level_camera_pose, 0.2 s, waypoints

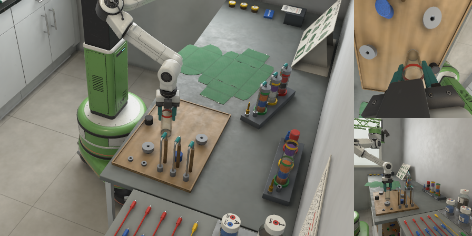R 25 1214 1423, 0 100 0, -100 0 -2, 46. Base. Camera 2121, 4 65 76, 100 -6 0
R506804606500600500400500498046 B500500500

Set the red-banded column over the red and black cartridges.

R507802606500600500400500497041
